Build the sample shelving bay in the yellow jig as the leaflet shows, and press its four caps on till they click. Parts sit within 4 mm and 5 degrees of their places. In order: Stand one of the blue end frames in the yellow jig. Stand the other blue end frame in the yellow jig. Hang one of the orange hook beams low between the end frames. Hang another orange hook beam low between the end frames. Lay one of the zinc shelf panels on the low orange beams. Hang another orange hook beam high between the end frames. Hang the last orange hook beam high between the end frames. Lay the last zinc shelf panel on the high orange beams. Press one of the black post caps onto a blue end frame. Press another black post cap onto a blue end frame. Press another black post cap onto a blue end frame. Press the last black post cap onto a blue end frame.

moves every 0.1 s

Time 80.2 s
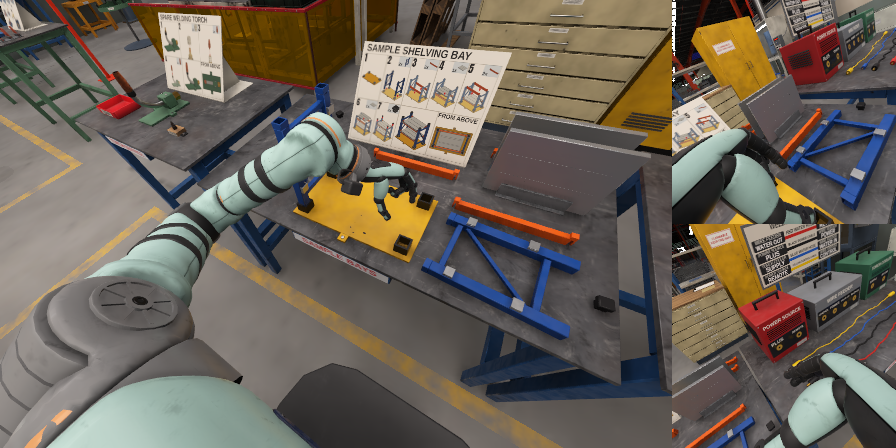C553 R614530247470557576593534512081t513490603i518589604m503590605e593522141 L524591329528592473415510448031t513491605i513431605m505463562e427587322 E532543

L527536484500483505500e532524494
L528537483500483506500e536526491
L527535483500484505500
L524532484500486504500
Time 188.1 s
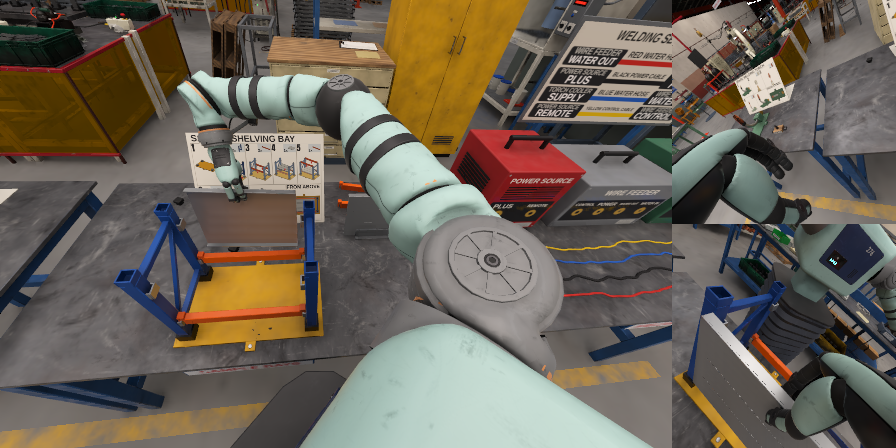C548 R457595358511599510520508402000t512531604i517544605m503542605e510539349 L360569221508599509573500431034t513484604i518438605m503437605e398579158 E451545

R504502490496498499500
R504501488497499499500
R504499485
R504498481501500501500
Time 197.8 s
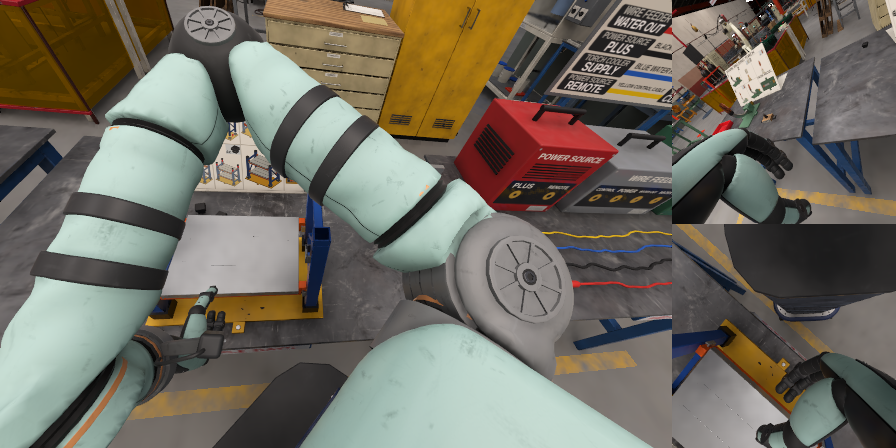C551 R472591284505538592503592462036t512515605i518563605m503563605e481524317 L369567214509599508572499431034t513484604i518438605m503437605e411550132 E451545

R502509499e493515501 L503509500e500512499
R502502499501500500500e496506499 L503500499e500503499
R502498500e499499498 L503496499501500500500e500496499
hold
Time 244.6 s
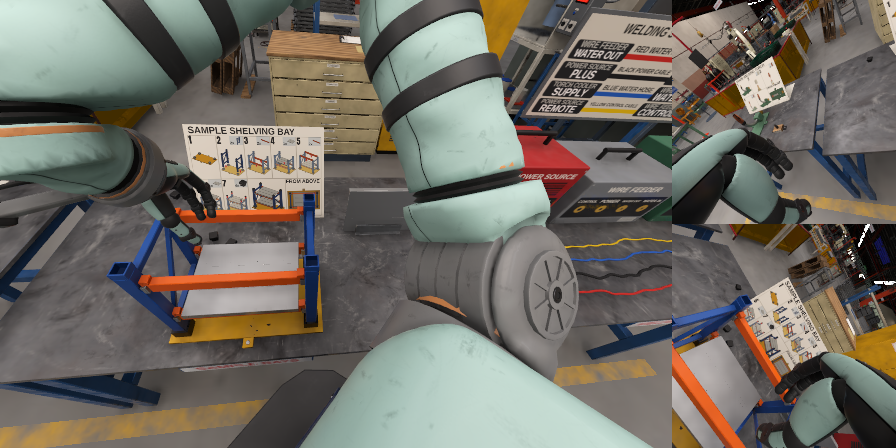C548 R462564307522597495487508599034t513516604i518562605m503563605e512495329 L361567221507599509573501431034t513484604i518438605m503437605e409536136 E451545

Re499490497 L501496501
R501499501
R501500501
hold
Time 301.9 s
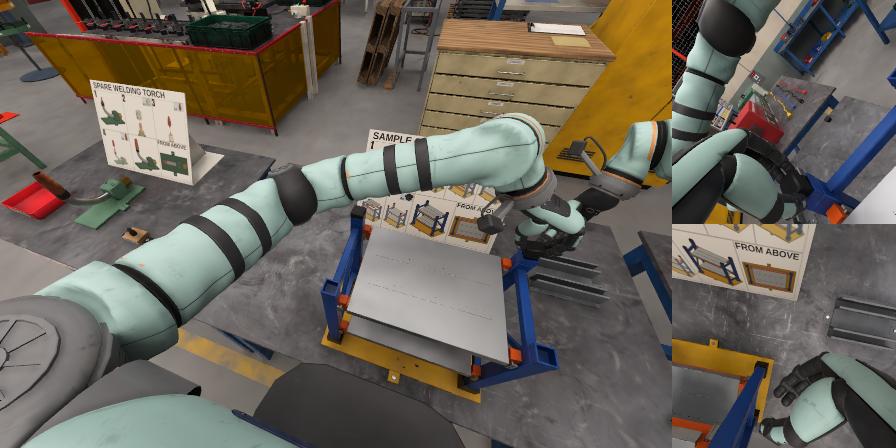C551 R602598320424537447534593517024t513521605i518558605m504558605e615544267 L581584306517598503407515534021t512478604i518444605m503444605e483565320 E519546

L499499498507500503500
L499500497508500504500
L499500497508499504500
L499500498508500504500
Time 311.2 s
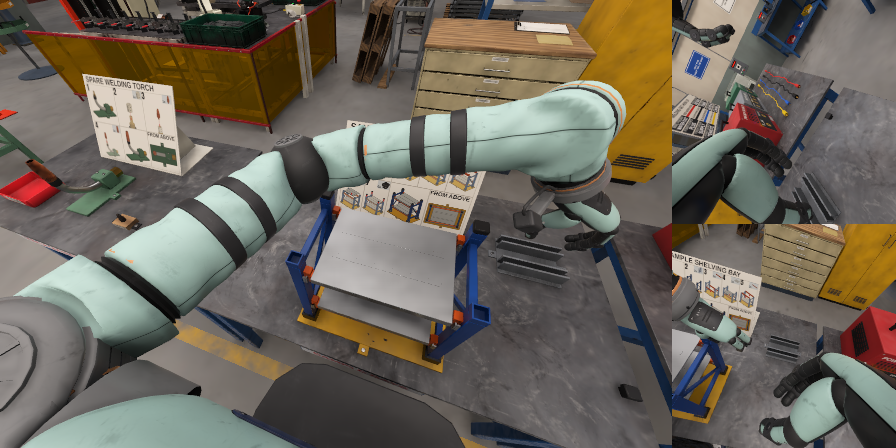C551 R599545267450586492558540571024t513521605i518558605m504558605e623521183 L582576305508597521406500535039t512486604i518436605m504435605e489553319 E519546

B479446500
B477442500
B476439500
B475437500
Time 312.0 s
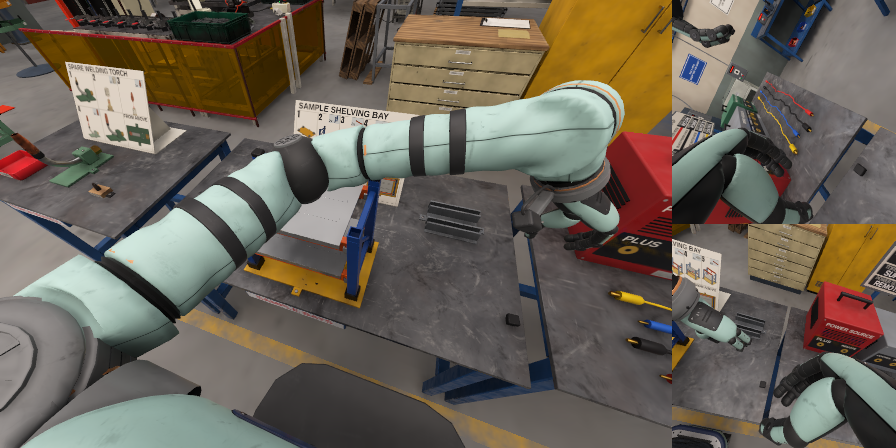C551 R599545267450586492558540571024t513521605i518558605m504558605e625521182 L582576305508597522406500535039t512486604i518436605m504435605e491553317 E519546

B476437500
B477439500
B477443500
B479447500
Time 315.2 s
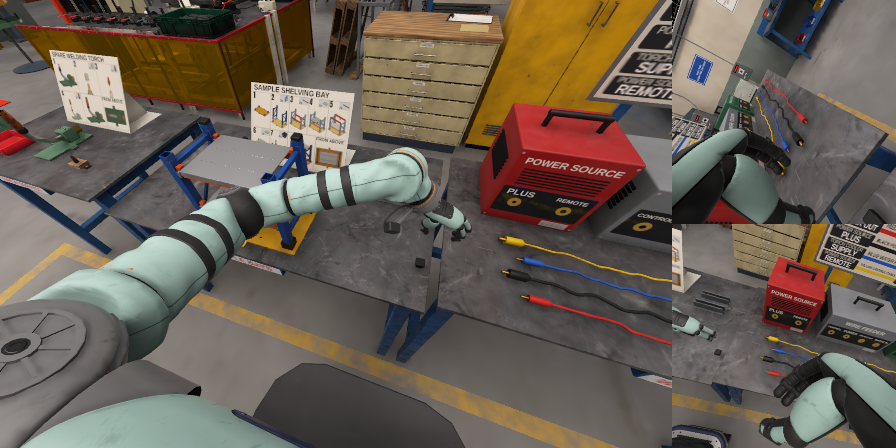C551 R599545267450586492558540571024t513521605i518558605m504558605e622521184 L557610332516596522406508532046t512490604i518432605m504431605e457580323 E519546

L497547513501499498500
L500547511501499498500
L502545509501499498500
L503540507
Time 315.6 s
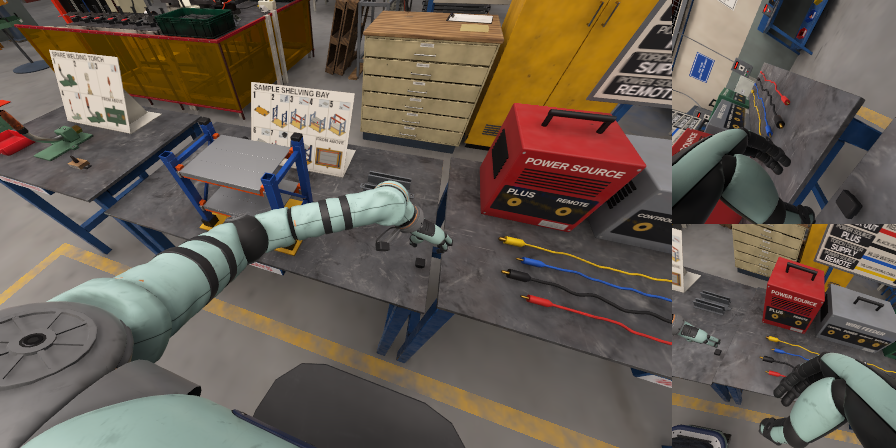C551 R599545267450586492558540571024t513521605i518558605m504558605e622521184 L557629337518596523405511531046t512490604i518432605m504431605e457591317 E519546

L502529504500499499500
L501518502
L500508500
hold
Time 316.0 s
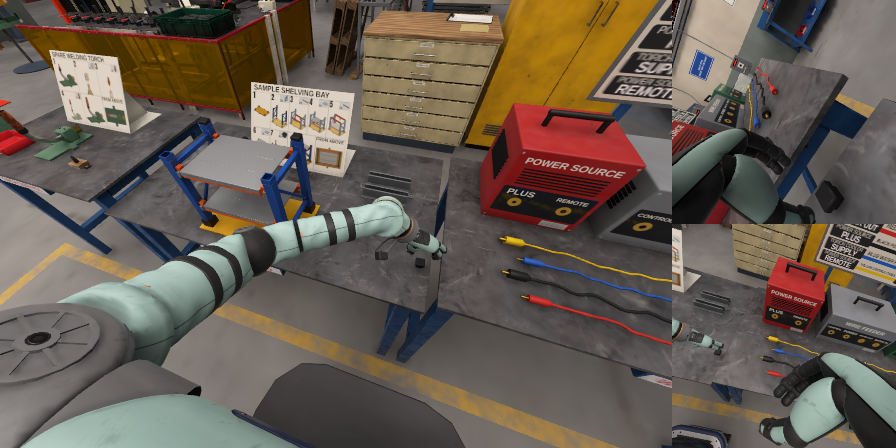C551 R599545267450586492558540571024t513521605i518558605m504558605e622521184 L558642339519595523405512530046t512490604i518432605m504431605e460594314 E519546

L499498499
hold
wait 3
L500498500
hold
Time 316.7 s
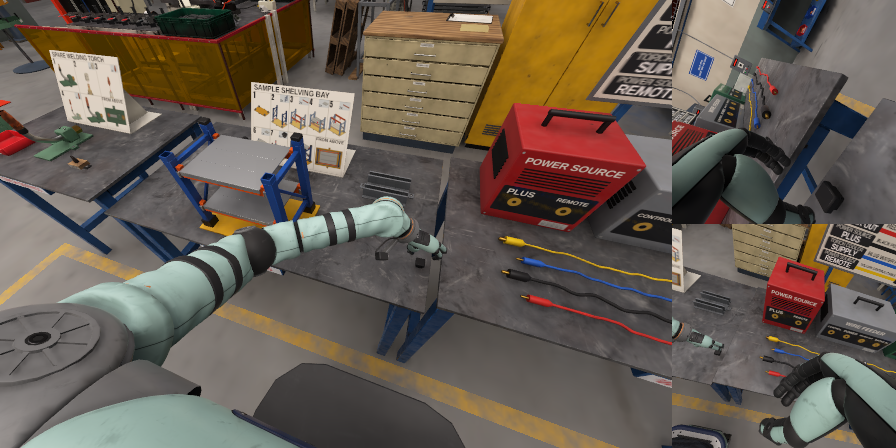C551 R599545267450586492558540571024t513521605i518558605m504558605e622521184 L558642339519595523405511530046t512490604i518432605m504431605e460594314 E519546

hold
hold
L499503500
L500509500501501500500
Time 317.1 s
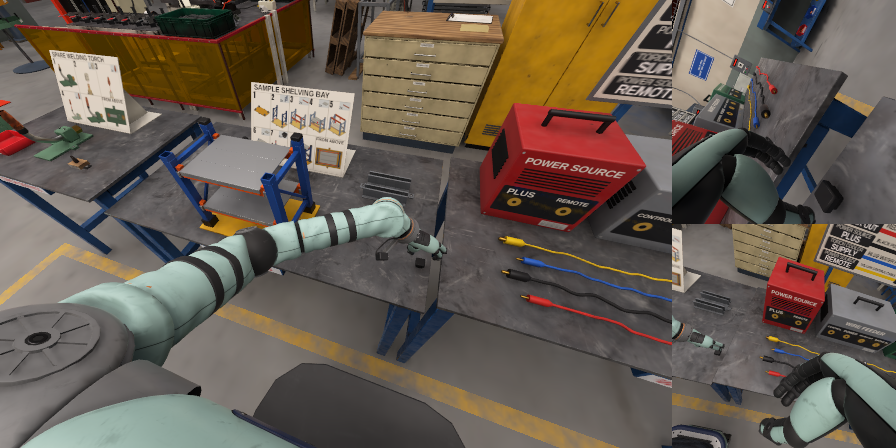C551 R599545267450586492558540571024t513521605i518558605m504558605e622521184 L558643340519595523405511530046t512490604i518432605m504431605e460594314 E519546

L501516501
L501521502
L501521502
L501519502
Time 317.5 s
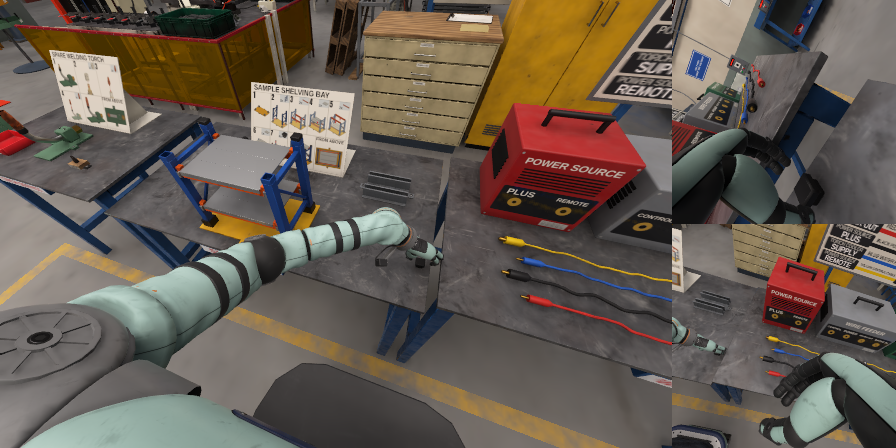C551 R599545267450586492558540571024t513521605i518558605m504558605e622521184 L559651341519595524406511531046t512490604i518432605m504431605e464597311 E519546

L501514501
L500508501
L500504499
hold
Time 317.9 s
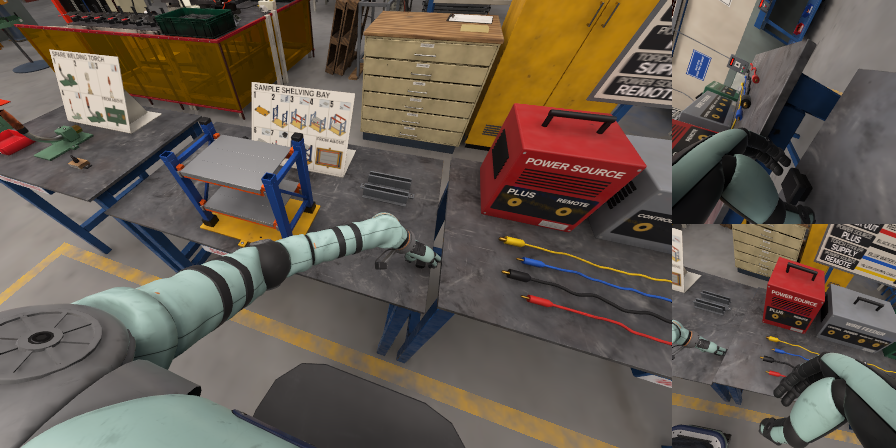C551 R599545267450586492558540571024t513521605i518558605m504558605e623521184 L560656341520595524406512531046t512490604i518432605m504432605e467598309 E519546

L501499499
Lt500497500i500503500m500502500
Lt500495500i500505500m500505500
Lt500495500i500505500
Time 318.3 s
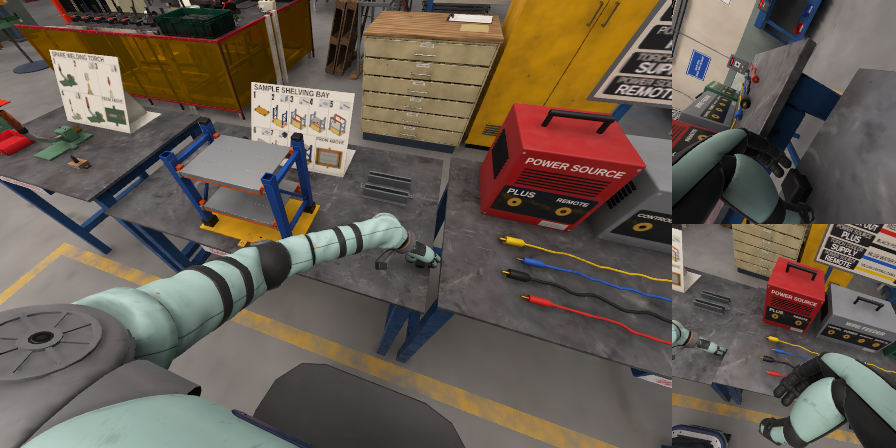C551 R599545267450586492558540571024t513521605i518558605m504558605e623521184 L560656341519595524406512531039t512487605i518435605m504436605e467598309 E519546

Lt500495500i500505500m500505500
Lt500496500i500505500m500505500
Lt500496500i500505500m500505500
Lt500496500i500505500m500505500
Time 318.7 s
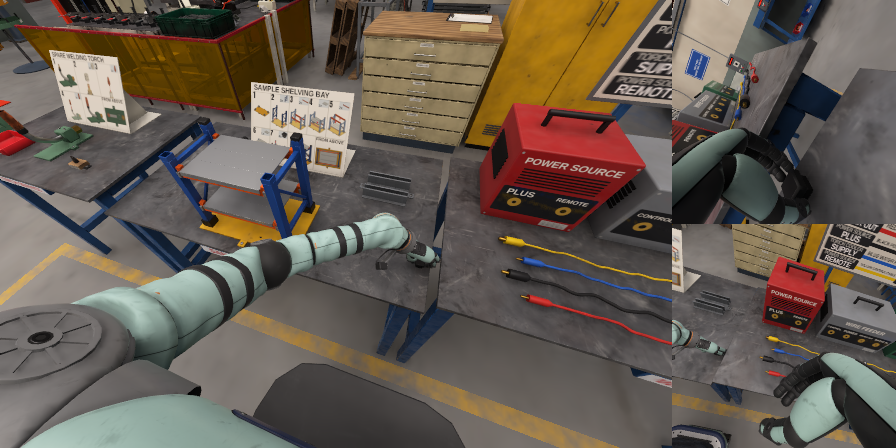C551 R599545267450586492558540571024t513521605i518558605m504558605e622521184 L560656341519595524405511531028t513482605i518441605m504442605e467598309 E519546

Lt500496500i500505500m500505500
Lt500495500i500505500m500505500
Lt500500499i500505500m499500500
Lt500496499i500501499m500501499
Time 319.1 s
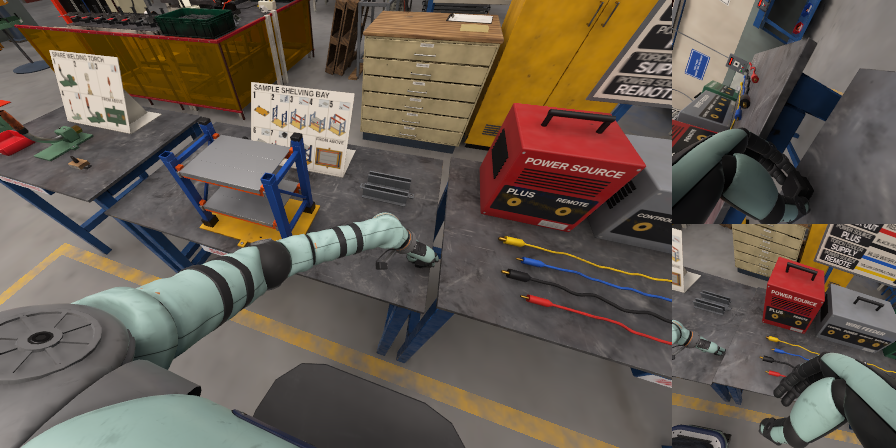C551 R599545267450586492558540571024t513521605i518558605m504558605e622521184 L560656341519595524405511531024t513482605i518445606m503445605e467598309 E519546

Lt501490498i500504499m500503499
Lt501484496i500507497m500504498
Lt501484496i499509497m500505498
Lm500506498
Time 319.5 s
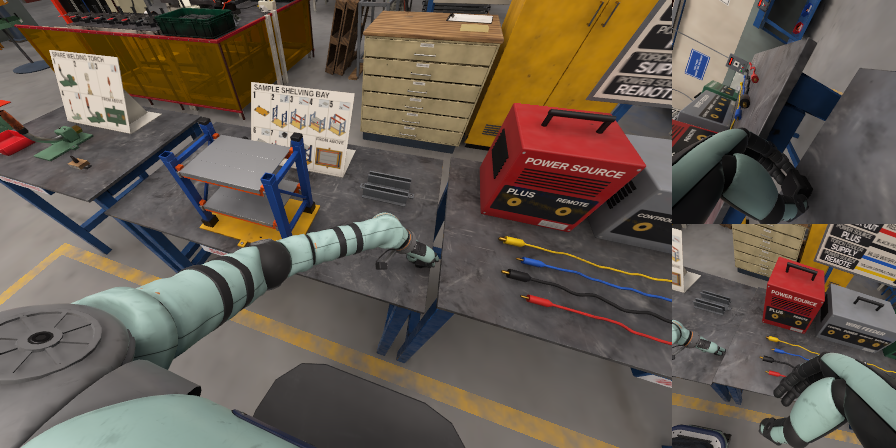C551 R599545267450586492558540571024t513521605i518558605m504558605e622521184 L560656341519595524405511531021t513479604i518445605m503445605e467598309 E519546

hold
hold
L499494500
L499488500500501499500
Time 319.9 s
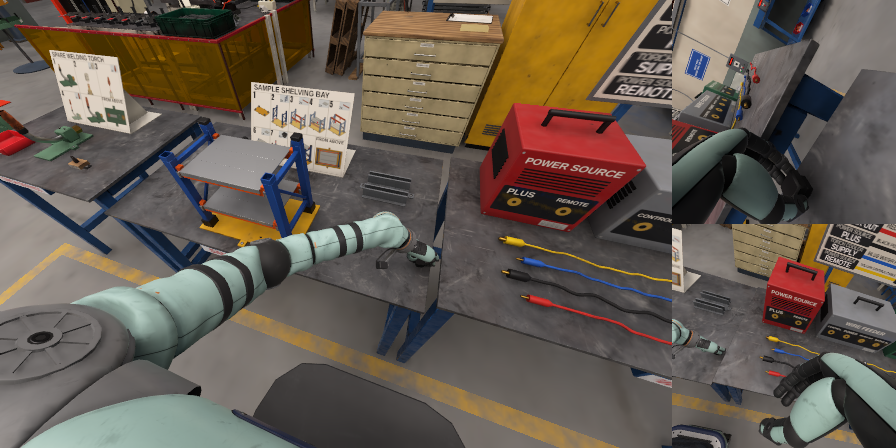C551 R599545267450586492558540571024t513521605i518558605m504558605e622521184 L560655341519595524406511531021t513479604i517445605m503446605e467597309 E519546

L498483500
L499480499
L499483499
L499489500
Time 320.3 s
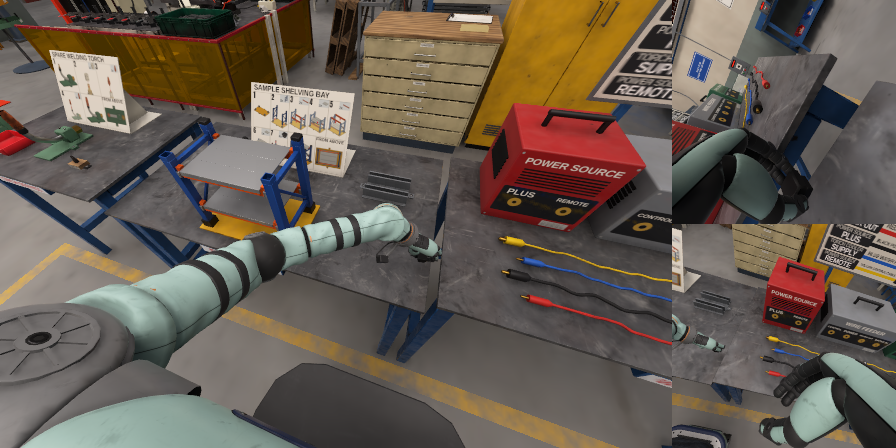C551 R599545267450586492558540571024t513521605i518558605m504558605e622521184 L560648341520595524406512531021t513479604i517445605m503446605e464596312 E519546

L499494499
L499497499
hold
hold
L495490500
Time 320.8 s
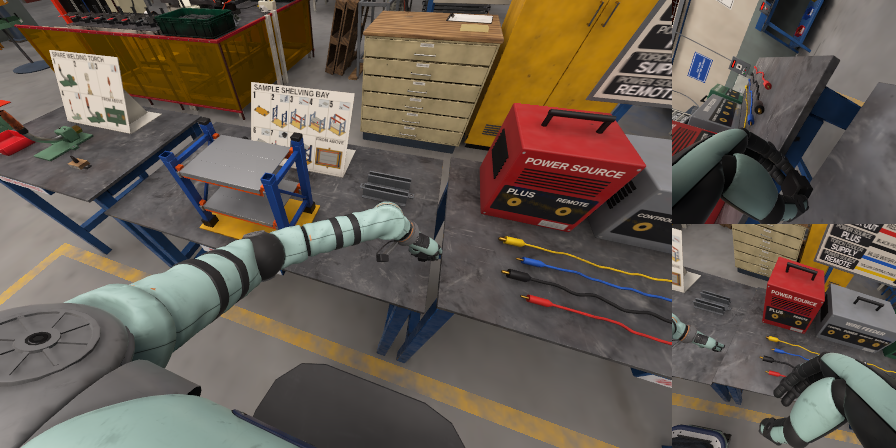C551 R599545267450586492558540571024t513521605i518558605m504558605e622521184 L560647341520595523406512532021t513479604i517445605m503446605e464595312 E519546

L489480502
L479472505
L471466507
L466463507500501500500
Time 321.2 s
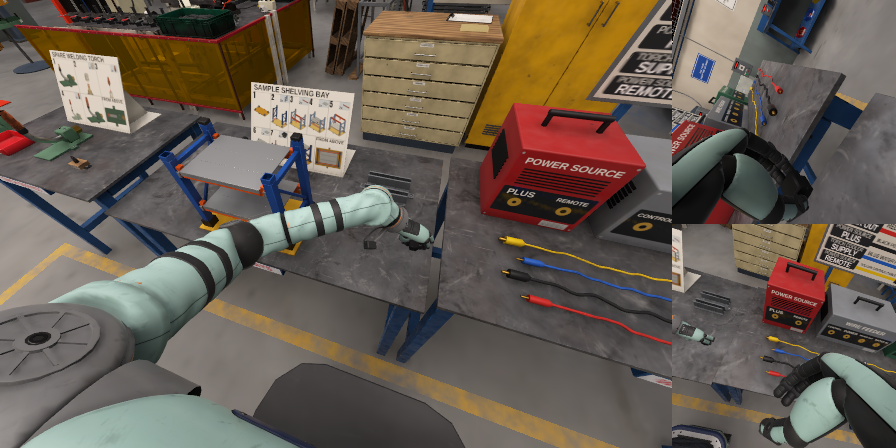C551 R599545267450586492558540571024t513521605i518558605m504558605e622521184 L550634344520595524406512532021t513479604i517445605m503446605e454592317 E519546

L464463508
L464465508499501500500
L463466508
L462466508
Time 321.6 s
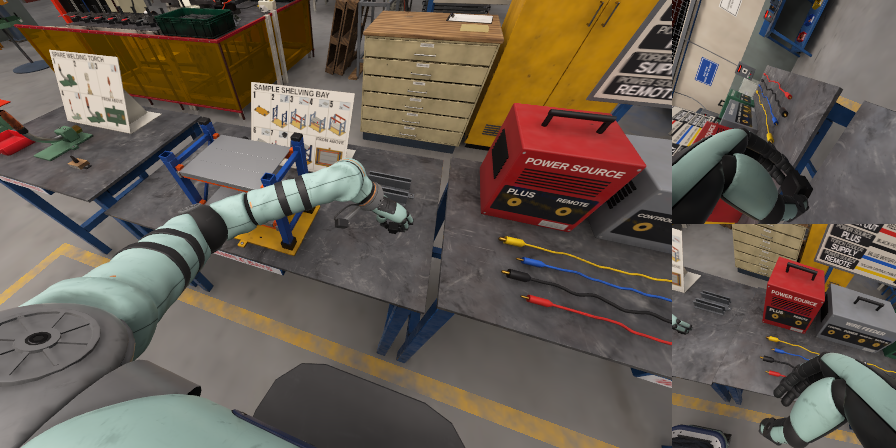C551 R599545267450586492558540571024t513521605i518558605m504558605e622521184 L534619348520595524406512532021t513479604i517445605m503446605e438585321 E519546

L461466508
L460467508499501500500
L460468507
L460468507500501500500
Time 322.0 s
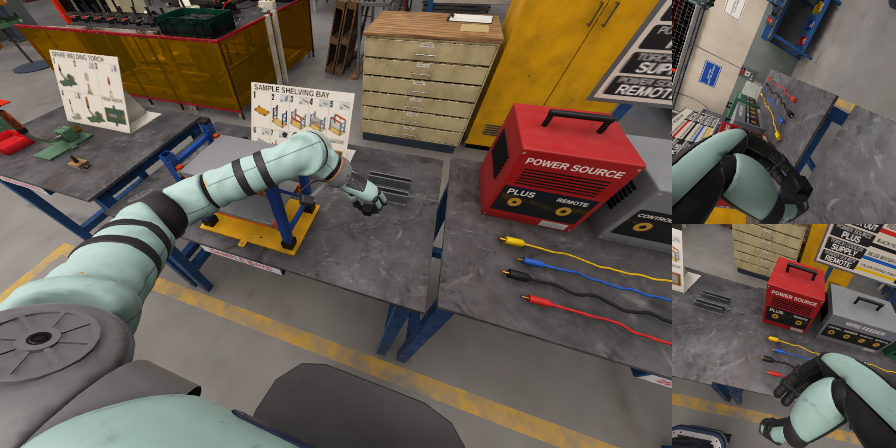C551 R599545267450586492558540571024t513521605i518558605m504558605e623521184 L519607351521595523406512533021t513479604i517445605m503446605e424576321 E519546

L460469507501501499500
L459470507
L458470507500501498500
L458470507501501497500
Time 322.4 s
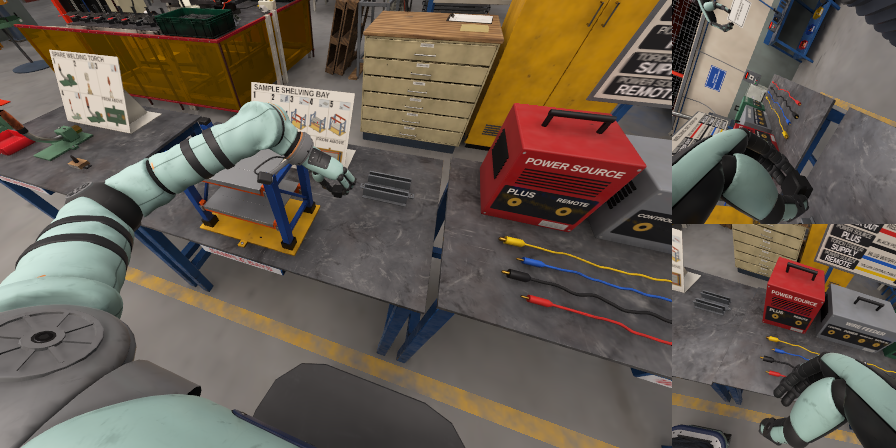C551 R599545267450586492558540571024t513521605i518558605m504558605e623521184 L500592355523594525407514535021t513479604i517445605m503446605e409568318 E519546

L457471507502501497500
L457473507502501497500
L456474507501500497500
L455476506502500496500
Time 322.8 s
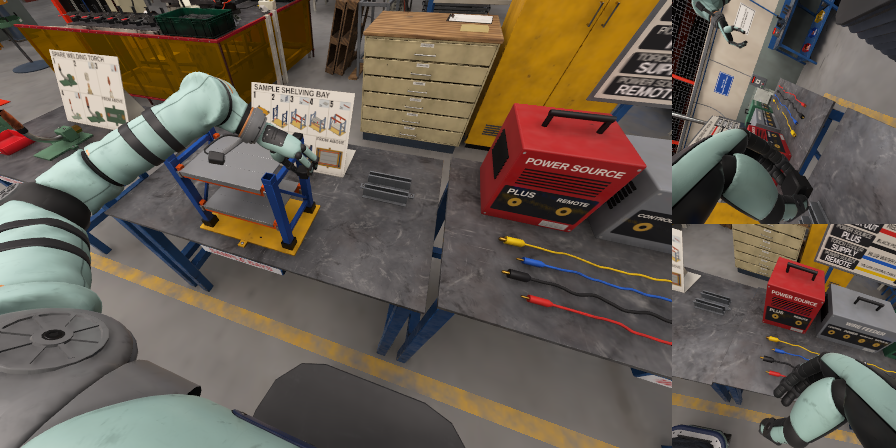C551 R599545267450586492558540571024t513521605i518558605m504558605e623521184 L481581358528592527408518535021t513479604i517445605m503446605e397561310 E519546

L454480506503501496500
L455487505503501495500
L459495505503501495500
L473504503502501496500
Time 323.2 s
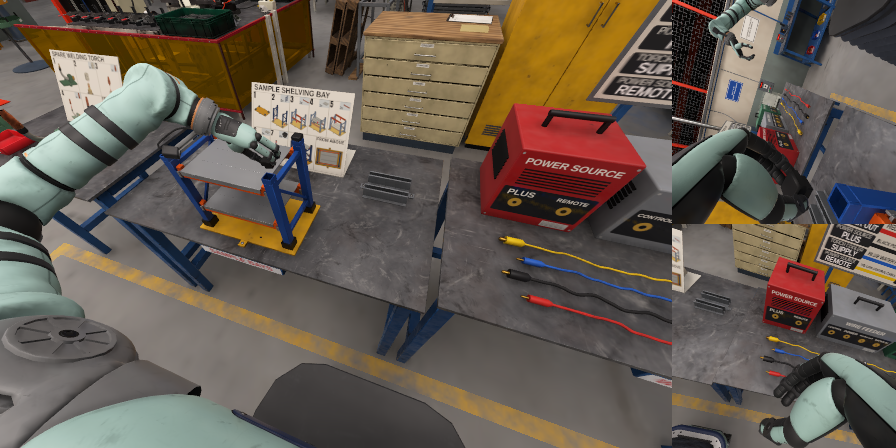C551 R599545268450586492558540571024t513521605i518558605m504558605e623521184 L463577361535588531410523538021t513479604i517445605m503446605e388558301 E519546

L487510501501500498500
L495507501
Lt500485496
hold
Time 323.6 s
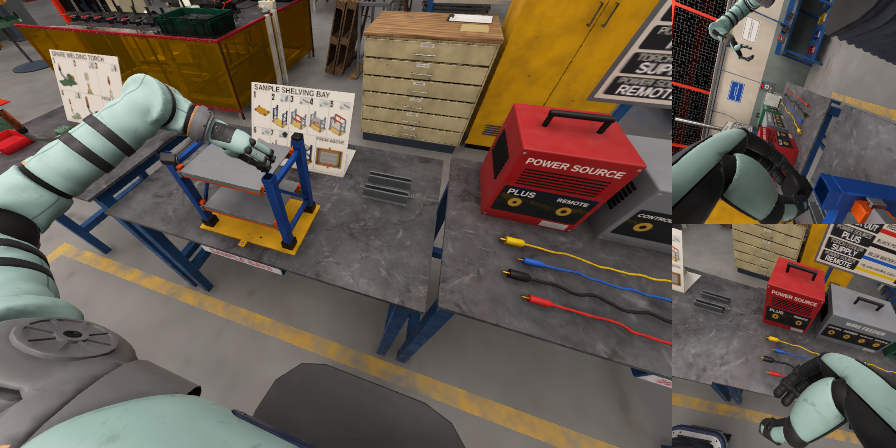C551 R599545268450586492558540571024t513521605i518558605m504558605e623521184 L461580361536588532410523538021t513479604i517445605m503446605e387560299 E519546

L500499498
hold
L500502498501500500500
L500505498
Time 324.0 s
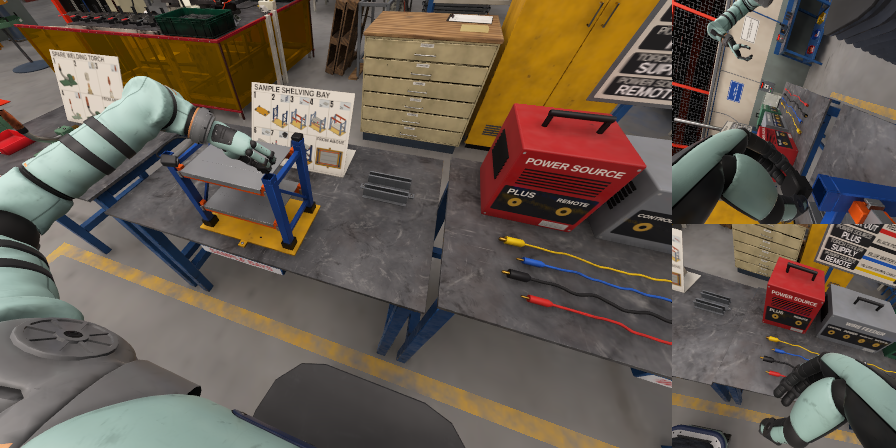C551 R599545268450586492558540571024t513521605i518558605m504558605e623521184 L461581361536588532410523538021t512479604i517445605m503446605e387560299 E519546

L500507498501501500500
L500507498
L499504498
L498501498
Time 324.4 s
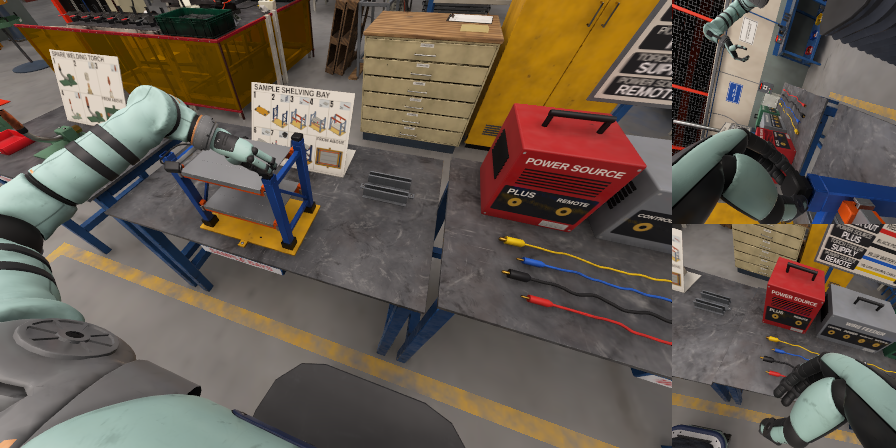C551 R599545268450586492558540571024t513521605i518558605m504558605e623521184 L461584360536587532411523539021t512479604i517445605m503446605e387562298 E519546

L498500498
L498500498500500501500
L499499499498500505500
L501499500496500508500
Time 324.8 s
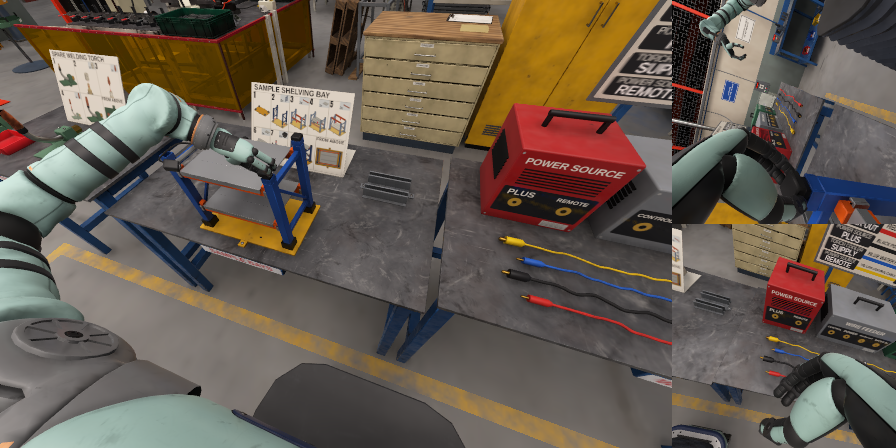C551 R599545268450586492558540571024t513521605i518558605m504558605e623521184 L461585360532590531410519538021t511479604i517445605m503445605e387561299 E519546

L502499500496500510500
L502499500496500510500
L502499500496500508500
L502500500497500506500
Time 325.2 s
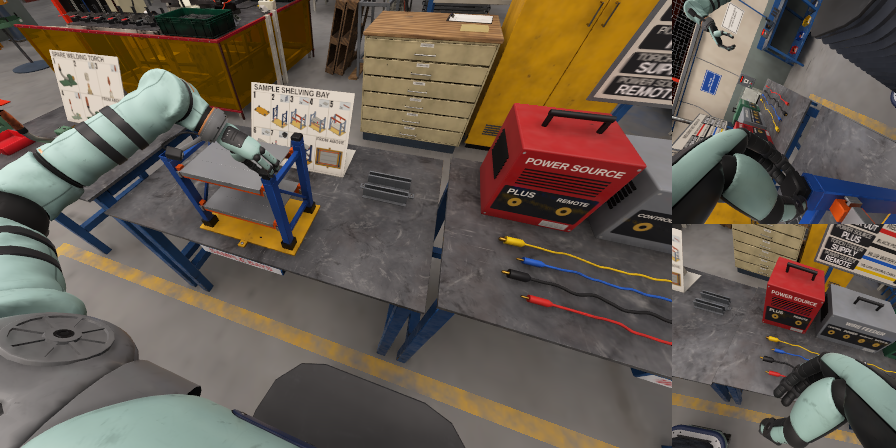C551 R599545267450586492558540571024t513521605i518558605m504558605e623521184 L461585361520595525408509538021t511479604i517445605m503445605e390557303 E519546

L501501500498500504500
hold
L500499499
hold
Lt503485497i501508498
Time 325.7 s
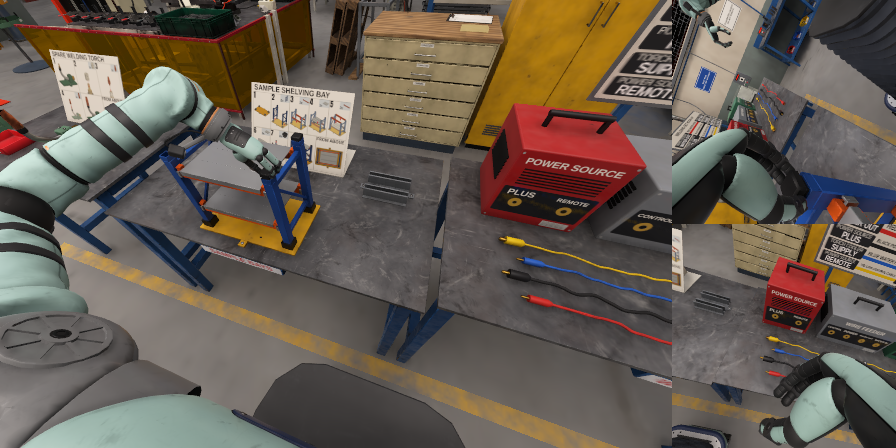C551 R599545267450586492558540571024t513521605i518558605m504558605e623521184 L462586361517596524408507538021t511479604i517445605m503445605e391556305 E519546

hold
hold
hold
L500499498
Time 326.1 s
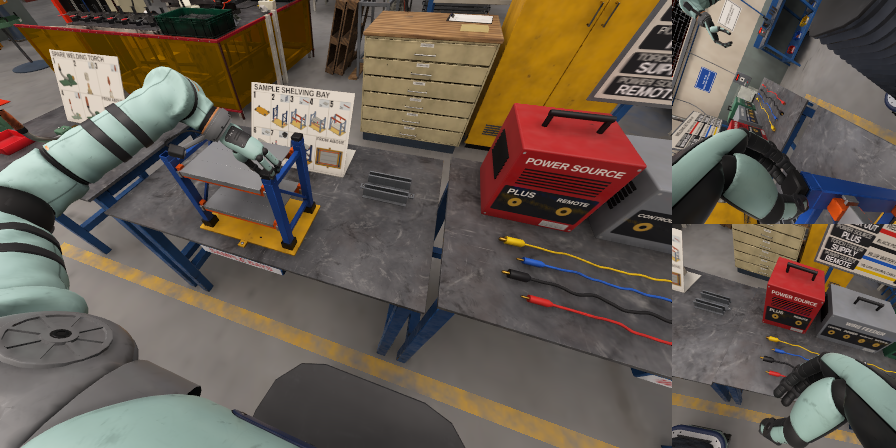C551 R599545267450586492558540571024t513521605i518558605m504558605e623521184 L462586361517596524408507538021t512479605i518445605m503445605e391556305 E519546

hold
L500498498
hold
hold
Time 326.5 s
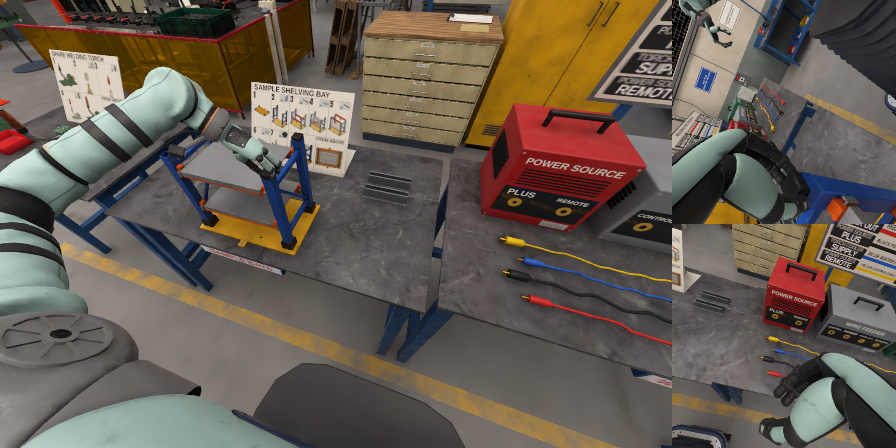C551 R599545267450586492558540571024t513521605i518558605m504558605e623521184 L462586361517596524408507538021t512479605i518445605m503445605e391556305 E519546

L500501498t502481494i499511497m501507497
L500504498t504470487i498519493m501512495
L500506499t505463482i498523490m501514494
L499507499t506463482i499523490
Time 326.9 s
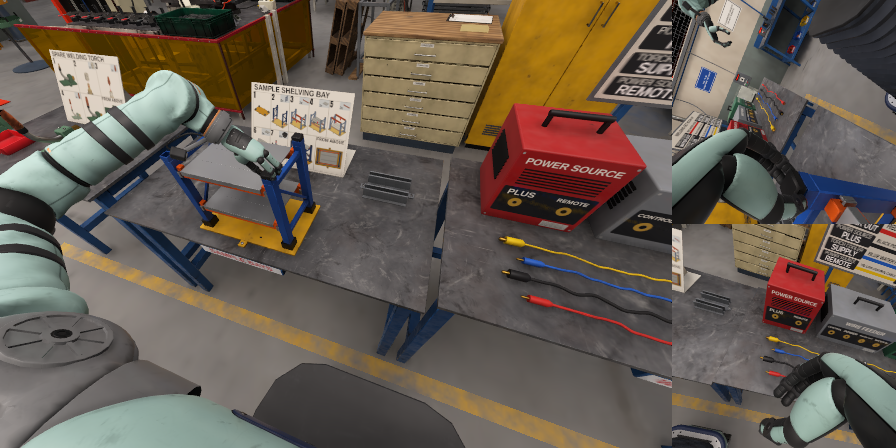C551 R599545267450586492558540571024t513521605i518558605m504558605e623521184 L462587361518595524408508537020t512478604i518446605m504446605e391557305 E519546

R500499499 L499509499t506462481i498524489m500515493
L499511498
Lm500514495
hold
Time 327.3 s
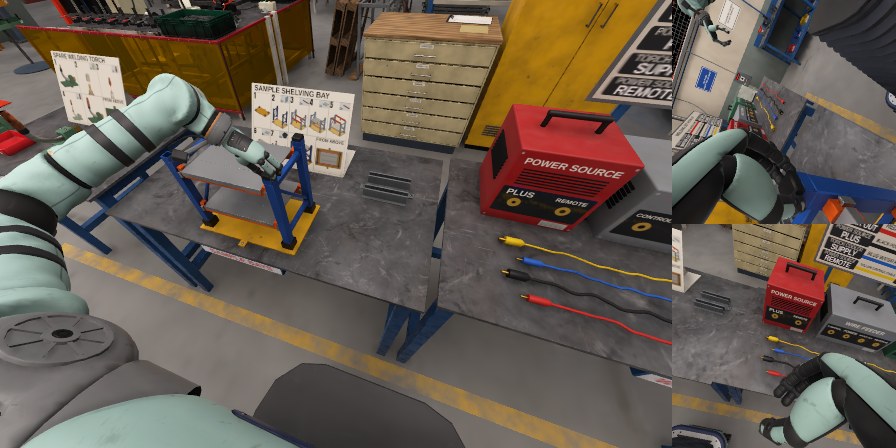C551 R599545268450586492558540571024t513521605i518558605m504558605e623521185 L462588361518595525407507537020t510478604i518446605m502446604e391558305 E519546

hold
L499506500
L499502500
L499498500
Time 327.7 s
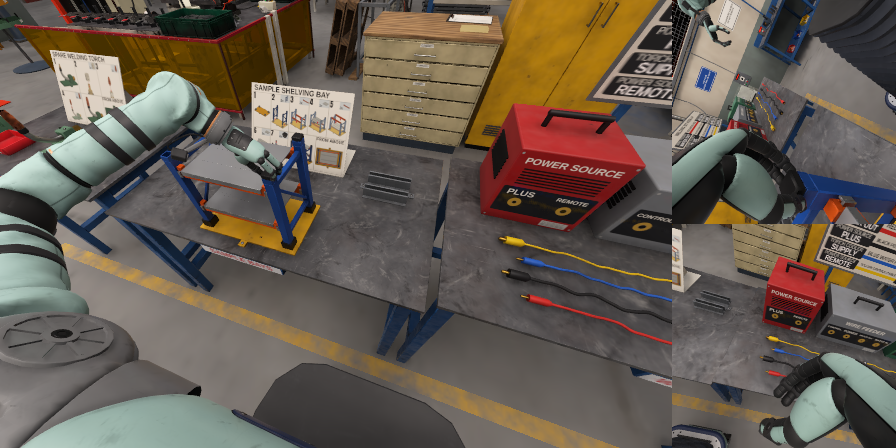C551 R599545268450586492558540571024t513521605i518558605m504558605e623521185 L462587361517595524407507537020t511478604i518446605m502446605e391557305 E519546

L499495499
L499495498500500500500
hold
hold
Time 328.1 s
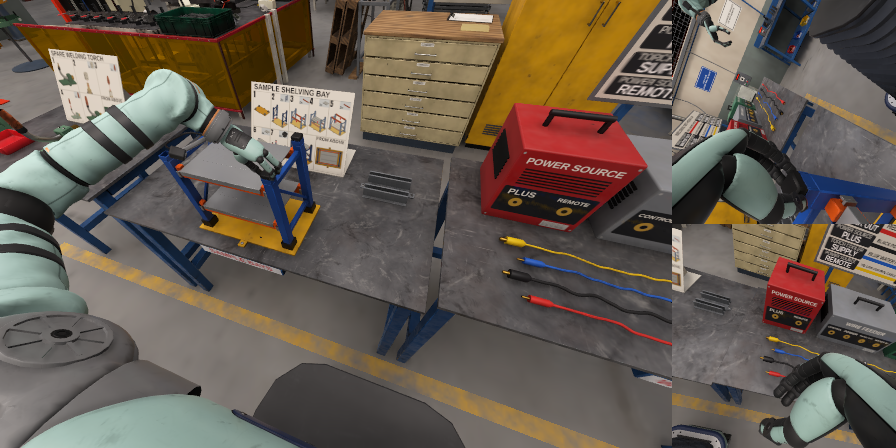C551 R599545267450586492558540571024t513521605i518558605m504558605e623521184 L462587361517596524407507537020t512478604i519446605m503446605e391557304 E519546

hold
Lt503470488i498519493m501511496
L500496498t501489497i499507498m500504498
Lt500501500i501500500m500499500
Lt500501500i501499500m500499500
Lt500501500i500498500m500498500
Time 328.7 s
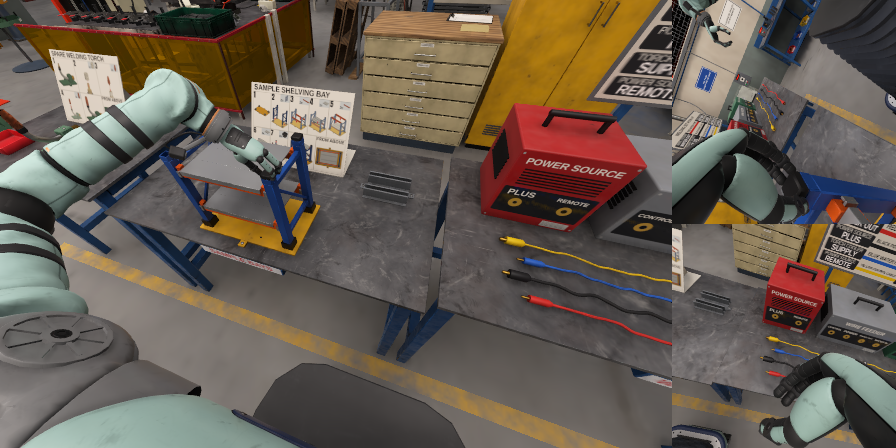C551 R599545267450586492558540571024t513521605i518558605m504558605e623521184 L462586361517596524408508537024t512481605i519445605m503445606e391557304 E519546

Lt500501500i500498500m500498500
Lt500504500i500494500m500494500
Lt501506500i500491500m500492500
Lt501505500i499493500
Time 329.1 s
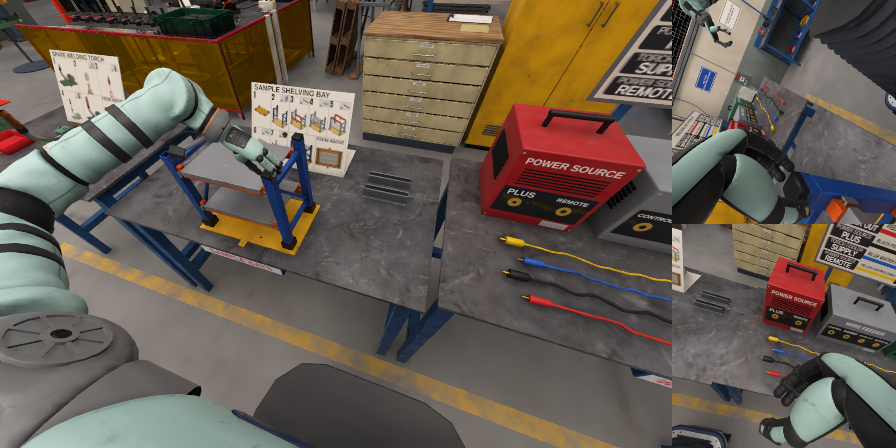C551 R599545267450586492558540571024t513521605i518558605m504558605e623521184 L462586361517596524408507537033t512485605i519439605m503439606e391557305 E519546

Lt501502500i499497500m501496500
hold
hold
L500497499
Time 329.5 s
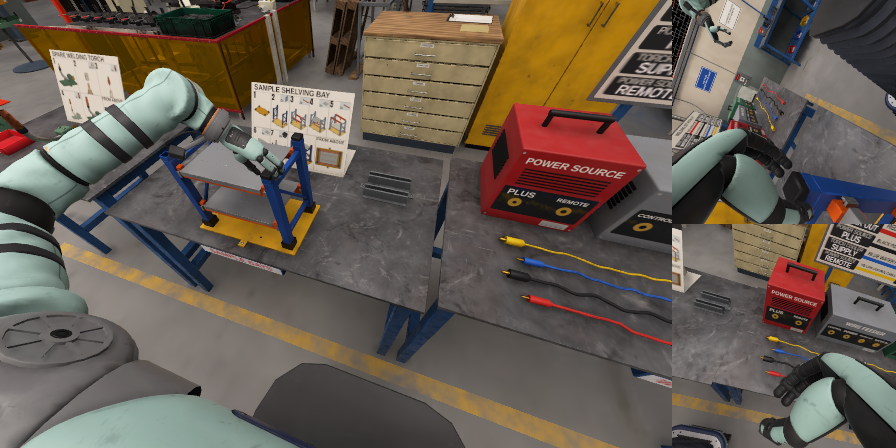C551 R599545267450586492558540571024t513521605i518558605m504558605e623521184 L462586361517596524408507537039t513487605i518436605m504435606e391557305 E519546

L500488499
L500478499
L500476498
L500479498
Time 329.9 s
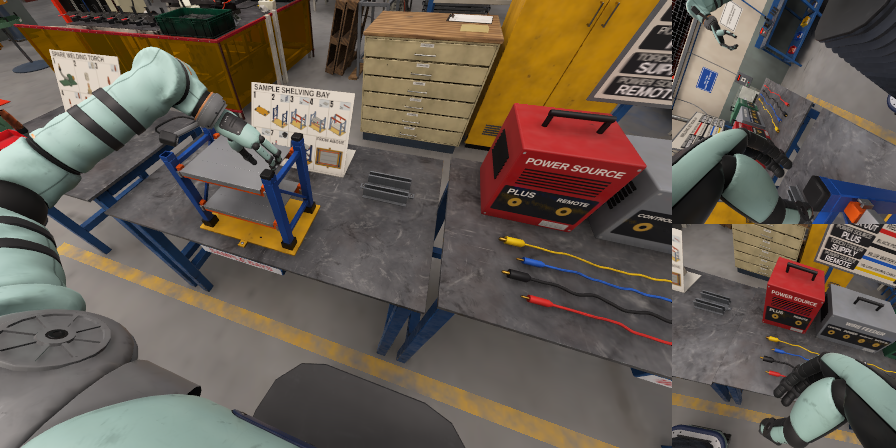C551 R599545267450586492558540571024t513521605i518558605m504558605e623521184 L462578361517596524408507537039t513487605i518436605m504435606e391553305 E519546

L500487499
hold
hold
hold
L500486499t500503500i500496500m500496500
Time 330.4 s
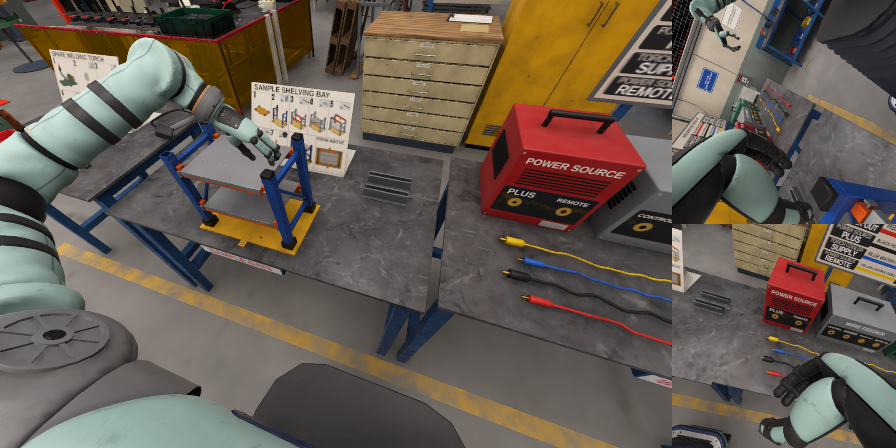C551 R599545267450586492558540571024t513521605i518558605m504558605e623521184 L462576361517596524407507537039t513487605i518436605m504435606e391552306 E519546

L500474498
L500473498t500503500
L500477499
L499486499
